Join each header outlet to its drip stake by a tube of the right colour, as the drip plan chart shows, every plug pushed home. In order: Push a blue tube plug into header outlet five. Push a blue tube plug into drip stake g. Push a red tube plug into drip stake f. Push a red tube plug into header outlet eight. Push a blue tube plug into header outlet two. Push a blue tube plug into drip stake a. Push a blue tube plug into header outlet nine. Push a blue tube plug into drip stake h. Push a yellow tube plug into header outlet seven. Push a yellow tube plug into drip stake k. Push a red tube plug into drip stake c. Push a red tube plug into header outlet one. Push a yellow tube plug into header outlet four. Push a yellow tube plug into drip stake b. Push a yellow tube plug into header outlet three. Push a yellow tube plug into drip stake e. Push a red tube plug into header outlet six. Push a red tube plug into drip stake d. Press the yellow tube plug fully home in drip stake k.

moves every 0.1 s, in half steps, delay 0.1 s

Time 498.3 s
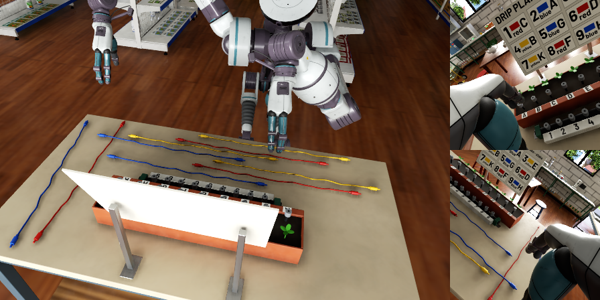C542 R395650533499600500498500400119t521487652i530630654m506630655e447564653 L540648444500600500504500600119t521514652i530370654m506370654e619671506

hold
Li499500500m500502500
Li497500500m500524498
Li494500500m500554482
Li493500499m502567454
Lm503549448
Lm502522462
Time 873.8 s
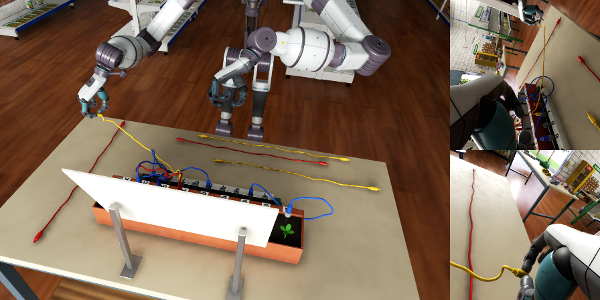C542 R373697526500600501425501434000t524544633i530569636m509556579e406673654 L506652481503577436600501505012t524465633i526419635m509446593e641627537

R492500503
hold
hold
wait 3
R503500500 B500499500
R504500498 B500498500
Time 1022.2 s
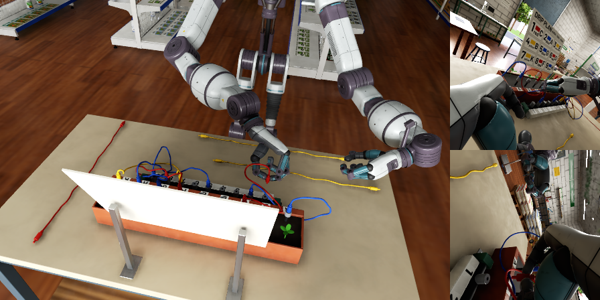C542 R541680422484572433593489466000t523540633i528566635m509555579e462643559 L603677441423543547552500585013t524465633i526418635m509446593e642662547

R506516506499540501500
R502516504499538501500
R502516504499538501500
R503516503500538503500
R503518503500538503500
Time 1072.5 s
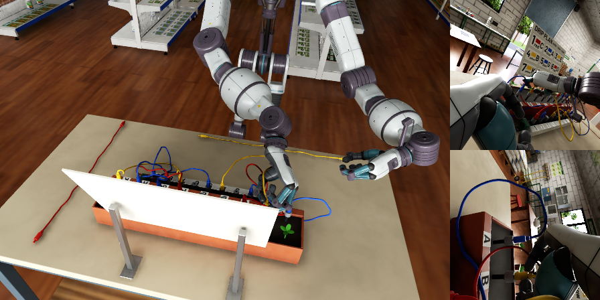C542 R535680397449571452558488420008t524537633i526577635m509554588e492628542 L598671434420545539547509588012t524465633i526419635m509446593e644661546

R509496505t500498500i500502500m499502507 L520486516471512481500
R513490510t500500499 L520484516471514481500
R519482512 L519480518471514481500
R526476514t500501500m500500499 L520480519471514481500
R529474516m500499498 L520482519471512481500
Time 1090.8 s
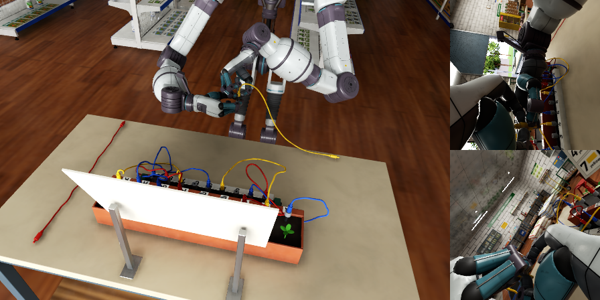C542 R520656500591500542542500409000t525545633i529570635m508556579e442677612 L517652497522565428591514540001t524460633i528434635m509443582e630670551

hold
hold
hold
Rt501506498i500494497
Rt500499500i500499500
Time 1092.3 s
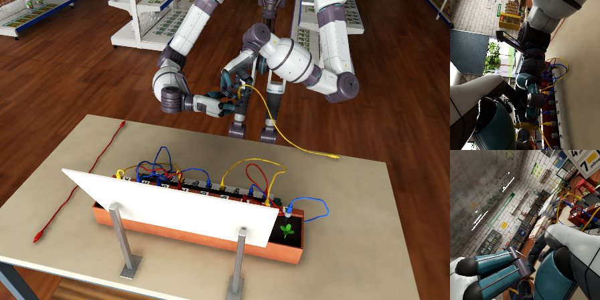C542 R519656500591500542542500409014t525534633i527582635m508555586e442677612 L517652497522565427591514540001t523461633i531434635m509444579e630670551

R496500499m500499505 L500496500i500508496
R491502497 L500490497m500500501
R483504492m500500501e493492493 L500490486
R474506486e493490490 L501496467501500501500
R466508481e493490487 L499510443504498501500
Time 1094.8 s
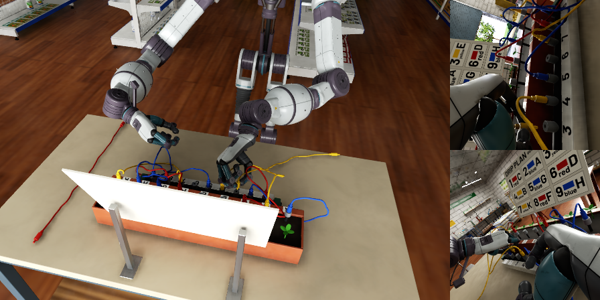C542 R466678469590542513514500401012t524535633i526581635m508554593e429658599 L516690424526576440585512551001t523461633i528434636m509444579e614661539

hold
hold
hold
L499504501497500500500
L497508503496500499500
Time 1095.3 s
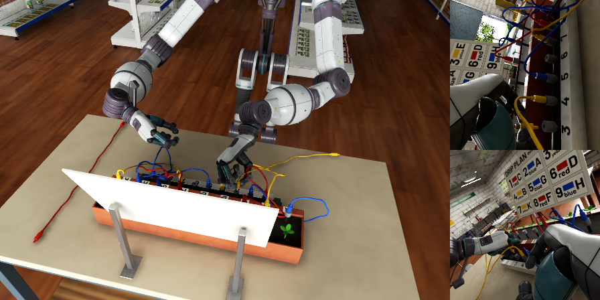C542 R466677469590543513514500401012t524535633i526581635m508554593e429658599 L516690424526576440585512551001t523461634i529434636m509444578e614660539

L496510507494500497500
L496508504493500496500
L497508503
L499508501
L500508500
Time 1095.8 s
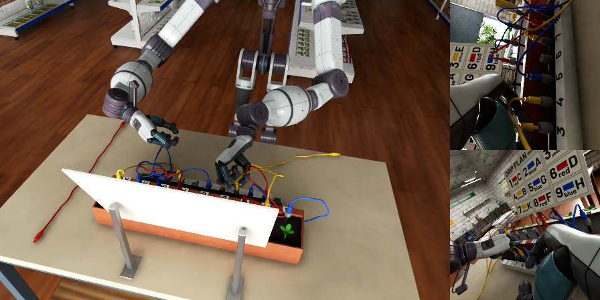C542 R466677469590543513514500401012t524535633i526581635m508554593e429658599 L516692425527573437585512551002t523461634i529434636m509444578e614662541

L500510500
L500508500
hold
L500506500t502489496i501510494m500500501
Lt502488495i501511493
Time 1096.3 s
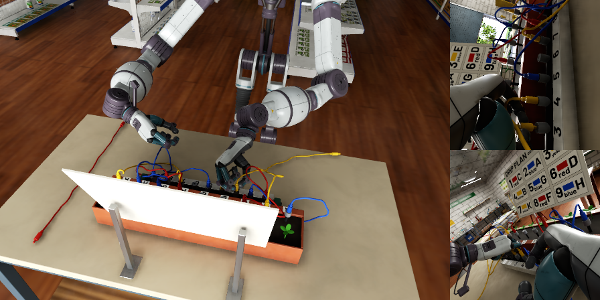C542 R466677469590543513514500401012t524535633i526581635m508554593e429658599 L516694425527573437585512551001t523461634i529434636m509444578e613663541

Lt503486494i502513492
Lt503485493i502514491
Lt504482492i504516490
L501508499499500501500
L501512499497500500500
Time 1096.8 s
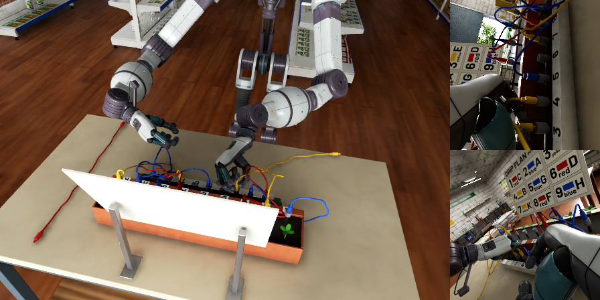C542 R466678469590543513514500401012t524535633i526581635m508554593e429658599 L515694425527573437585512551001t522460633i529434636m509444578e613663541

L503514500497500500500
L501516499
L503520497
L503522497
L503524497
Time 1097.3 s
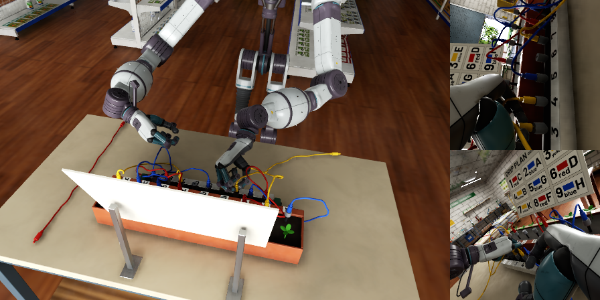C542 R466677469590543513514500401012t524535633i526581635m508554593e429658599 L515695424526572436585514550001t521460633i528434636m508444579e613664542

L503522497
L503516500
L503512500
L501506499
L501502499
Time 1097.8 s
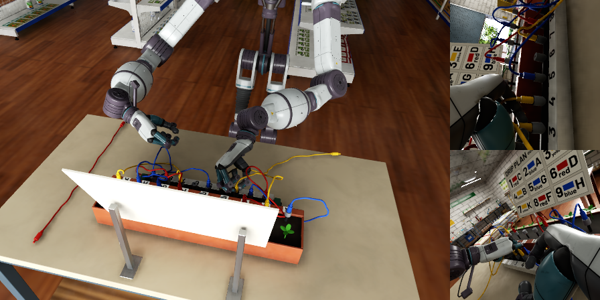C542 R466678469590543513514500401012t524535633i526581635m508554593e429658599 L515696424526572436585514550001t521460633i528434636m508444579e613664542

L503498500
L501496501
hold
hold
hold
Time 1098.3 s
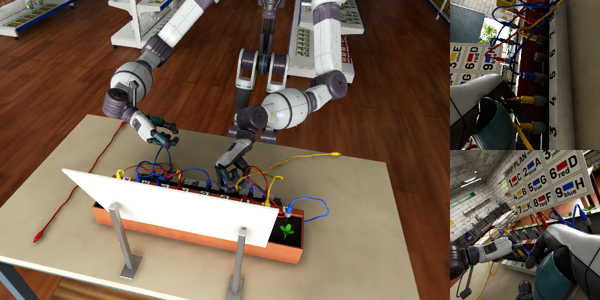C542 R466677469590543513514500401012t524535633i526581635m508554593e428658599 L516696424527572436585513551001t522460633i528434636m509444579e613664542

hold
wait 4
Li503515490
Lt503487495i502509494m500500502
Lt502496498i500496498m500503506
Lt501502500i498488499m500501510
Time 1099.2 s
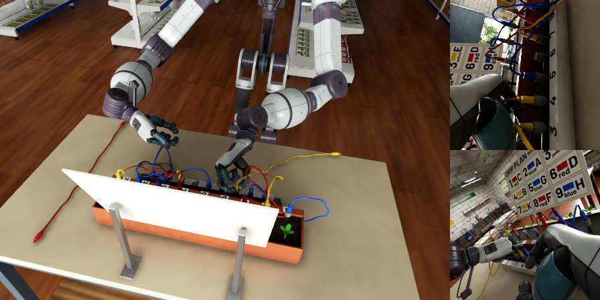C542 R466677469590543513514500401012t524535633i526581635m508554593e428658599 L516696424527572435585514550001t523460633i528434636m509444579e613664542

Lt501503500i498487499
L499504501i498489500m500499511
Li500496500m500499507
Lm500500509
hold
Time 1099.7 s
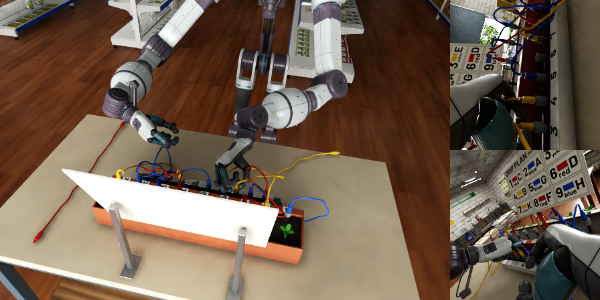C542 R466677469590543513514500401012t524535633i526581635m508554593e429658599 L516695425527572435585514550010t524463633i526419635m509445592e613664542

Li500501500
hold
L500500500m499499502
L497496503m499499501
L494490506m499499500
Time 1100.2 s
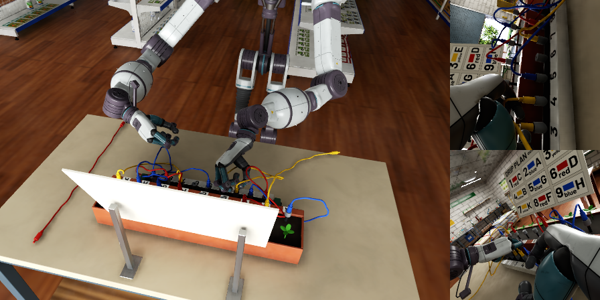C542 R466677469590543513514500401012t524535633i526581635m508554593e429658599 L516695425527572435585514550010t524463633i526421635m509446596e613664542

L492482512
L488472516m500500499
L486468520m501501498
L485464522m501501497
R500500500 L484462523
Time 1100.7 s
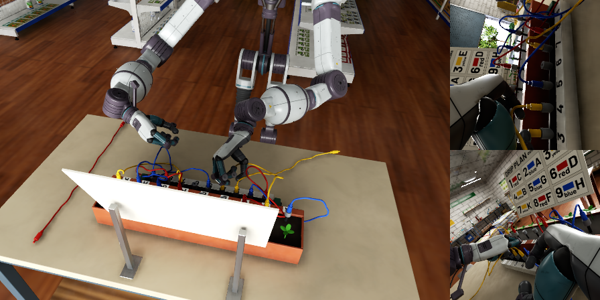C542 R466677469590543513514500401012t524535633i526581635m508554593e428658599 L513689428527572435585514550010t524463633i526421635m508445595e613664542

R503494503499498504500 L482460530
R506488508495496509500 L481462540
R510478512489494514500 L483464553501498501500
R515470519486492520500 L487466563503496503500
R518462522482490524500 L502466574504492504500
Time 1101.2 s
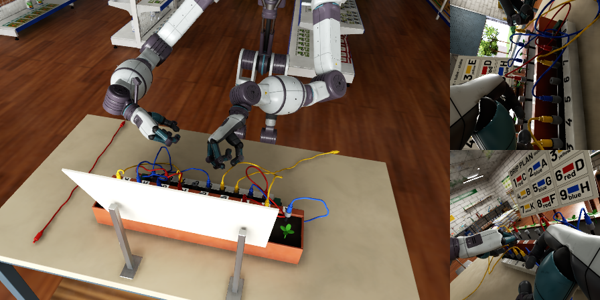C542 R467675470587548513517497401012t524535633i526581635m508554593e427658601 L508679438526572436585514551009t524463633i526421635m509446593e612665543

R518460522481488526500 L516470582506486506500e513524524
R519462524481488526500 L529476586506482508500e519528529
R519458524481488526500 L539478584507480510500
R520460522481488526500 L551484574510478512500
R522462521482488527500 L564490564512476514500
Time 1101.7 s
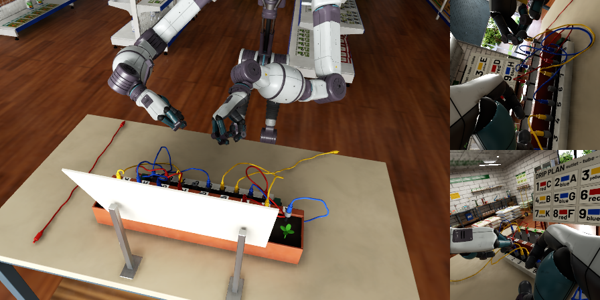C542 R471666476571570511529485405012t524535633i526581635m508554593e420653606 L513672460528577442577518561009t524463633i526421635m509446593e617672550

R527470518484488526500 L579498548512472514500
R534474510482488524500 L590502536513470515500
R543484505481488526500 L597506532515468517500
R548488499481488526500 L600506529515468517500
R551490499481488526500 L600504529513468515500e543518541
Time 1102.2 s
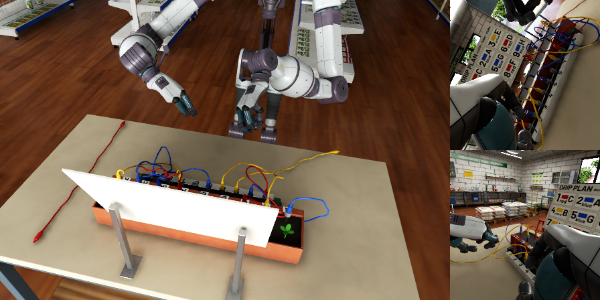C542 R478659480551586503543478413012t524535633i526581635m508554593e416649606 L534671473527587458557521579009t524463633i526421635m509446593e626680563

R552490500482488527500 L600504529513468515500e545516540
R551492499482488527500 L601508527513470515500
R551492499481488526500 L600514526513472515500
R551492499481488526500 L602516520510474512500
R551492499481488526500 L604522519509478511500
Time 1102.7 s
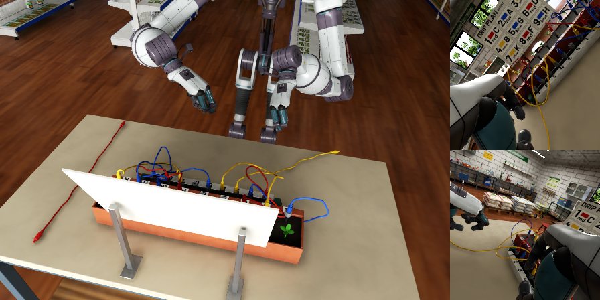C542 R491657479528596492558476422012t524535633i526581635m508554593e418647601 L560673482521595475531518593009t524463633i526421635m509446593e638685575

R551492499481488526500 L605526517510480510500
R552492500481488526500 L604526516510480510500
R552492500482488527500 L605526514507480510500
R551494499482488527500 L604526516507482510500e559496559
R551496499481488526500 L604528516507482510500e558494558
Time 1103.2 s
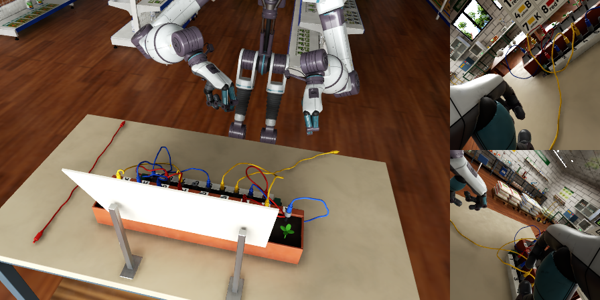C542 R503655478506597476572479434012t524535633i526581635m508554593e421646595 L588680487514598486511512599009t524463633i526421635m509446593e653687591

R552494500481488526500 L604526516509480511500e550494558
R551496502481488526500 L604528516509480511500
R550492500481488526500 L604526516507482510500
R550498500482488527500 L598532516509484508500
R550496500482490527500 L588536515506484508500
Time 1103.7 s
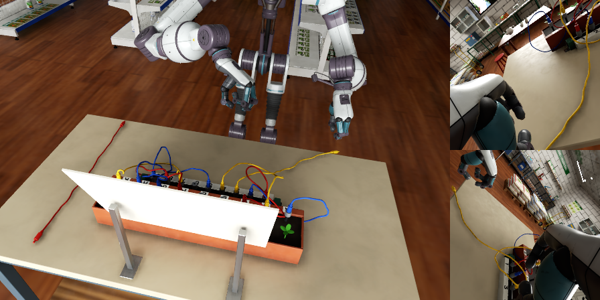C542 R516653477487590459583487445012t524535633i526581635m508554593e426645587 L615687492505600495493505600009t524463633i526421635m509446593e666686608

R548496499482490524500 L567548511506486506500
R542496499484490523500 L544558509503492503500
R531500499488492516500 L521552504501496501500
R520500500493494510500 L506540500
R508498500 L499522499
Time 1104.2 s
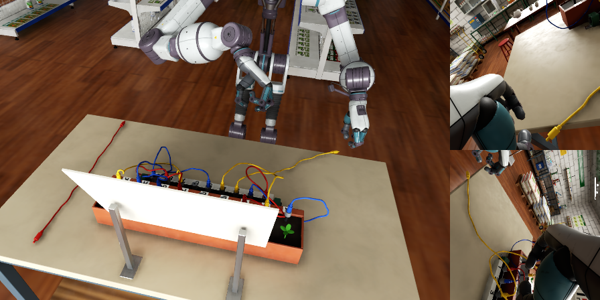C542 R527652477473579444589498454012t524535633i526581635m508554593e432645580 L631700495499600500484500599009t524463633i526421635m509446593e669686620

R503498500499500501500
hold
hold
L497502503494498500500
L496506504489494500500
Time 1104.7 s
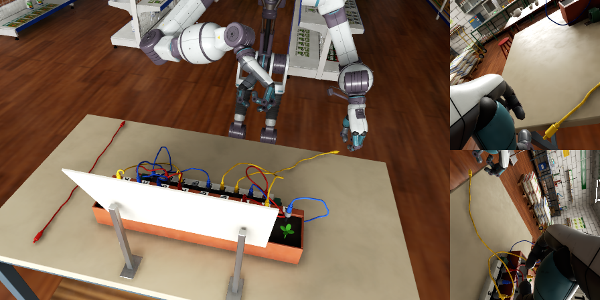C542 R528651477472577443589500455012t524535633i526581635m508554593e433645579 L631703495500600500483500599009t524463633i526421635m509446593e669686621

L493510510482490502500
L489512512475486503500
L488516513470484505500
L488516513470484505500
L488518513470484502500
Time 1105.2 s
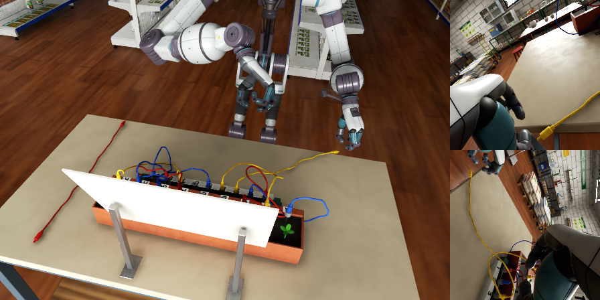C542 R528651477472577443589499455012t524535633i526581635m508554593e433645579 L628705496498598482473517595009t524463633i526421635m509446593e661691635

L488518513470484502500
L488518513469484504500
L488518513472484504500e437508567
L490516510477488503500e463502548
L494510506484492502500e478500532
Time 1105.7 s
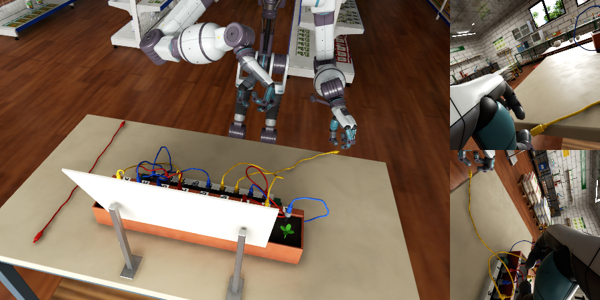C542 R528651477472577443589499455012t524535633i526581635m508554593e433645579 L625709499499590457459539583009t524463633i526421635m509446593e643695654

L497508503492496500500e486500517
hold
hold
hold
L497504497e508498497
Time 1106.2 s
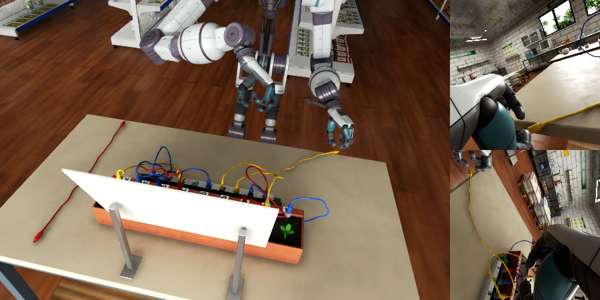C542 R528651477472577443589500455012t524535633i526581635m508554593e433645579 L625710499500587451456544578009t524463633i526421635m509446593e640695658

L498510493497502500500e520496494
L498518487496502499500e528494491
L497524486497502500500e520498491
L495518487496502502500e503500494
L497516492
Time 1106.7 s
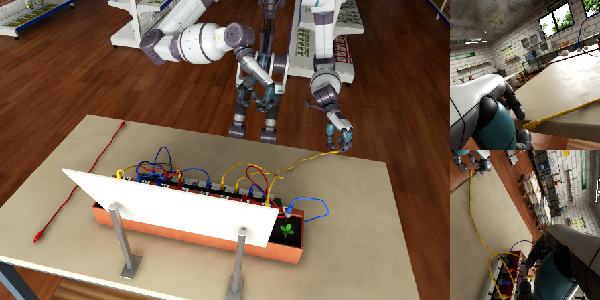C542 R528651477472577443589499455012t524535633i526581635m508554593e433645579 L624714497500586449457546578009t524463633i526421635m509446593e644694656

hold
L499502499499500499500
hold
hold
L503502500t500499500i500501501
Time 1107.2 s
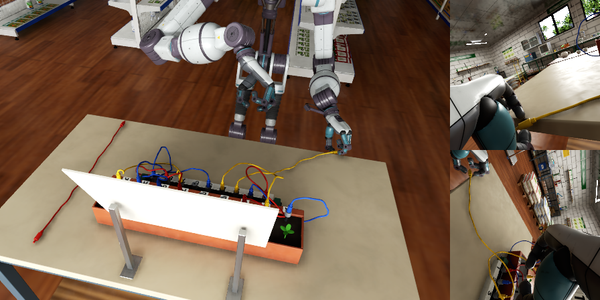C542 R528651477472577443589499455012t524535633i526581635m508554593e433645579 L623716496500585447458548577009t524463633i526421635m509446593e643695656

Lt500495500i500504501
L503502500
L501504499i500505500
Lt500497500i500505500
Li501505500
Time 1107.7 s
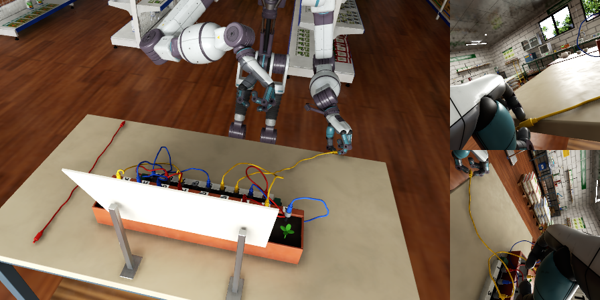C542 R528651477472577443589499455012t524535633i526581635m508554593e433645579 L624715496500585447458548577004t524459633i526423636m509446593e643695656

Lt500497500i500505500
Lt500497500i500505500
Lt500501500i500505500
Lt501499499i501502499
Lt501494496i501507496m500500497
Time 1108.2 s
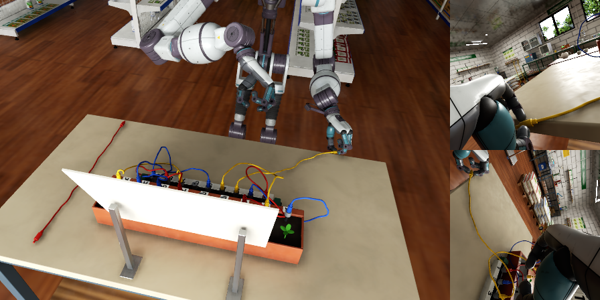C542 R528651477472577443589499455012t524535633i526581635m508554593e433645579 L624715496500585447458548577000t524457634i527426636m509446593e643695656

L497502500t502488494i502511494m500501496
L497488497t502487494i502511495m500501496
L494468494502502504500i502511495m500500496
L491454495504506507500m500500496
R507498501 L487446493505510513500t501488494i502512494m500500496e561484467
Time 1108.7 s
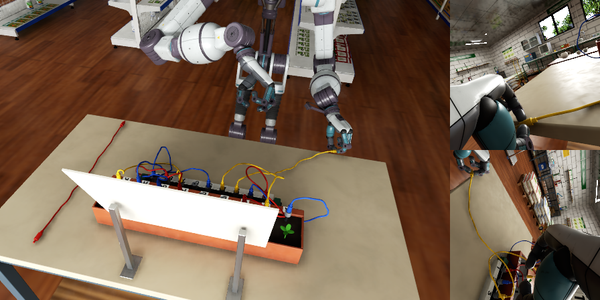C542 R528651477472577443589499455012t524535633i526581635m508554593e433645579 L623713495498585447457547577000t525455632i527429635m509447588e644695655

R516496504 L483446489508514518500m500500496e578478458
R530492506 L483450486510518524500e587472453
R541488509 L483452486512522528500m500500496
R547486512 L483454486512522531500
R550484512 L481452485511522529500
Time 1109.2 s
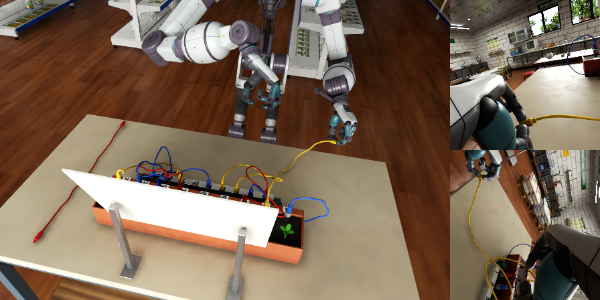C542 R534650478472577443589499455012t524535633i526581635m508554593e437645576 L618699493477586455462534586000t524454632i527429635m509447583e663689644

R550484512e530494471 L480454486511522529500m500499498
R551482513 L480456486512522531500
R551482513 L481456485512522531500
R553484511 L481458485511522529500m500498499
R553482511 L478464485511522529500
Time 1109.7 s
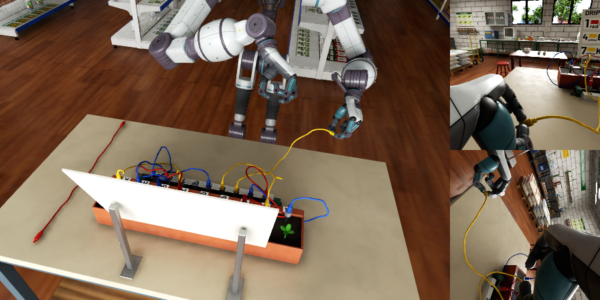C542 R547645481472577443589499455012t524535633i526581635m508554593e446645569 L611687490447580471473516595000t524454632i527429635m509446579e682677631

R551482513 L476466482511522529500
R551484513 L474470481511522529500
R550484512 L473470479512522531500e536458448
R550484512 L473472479512522531500e524466448
R551482513500498500500 L473474479509520531500e510480452
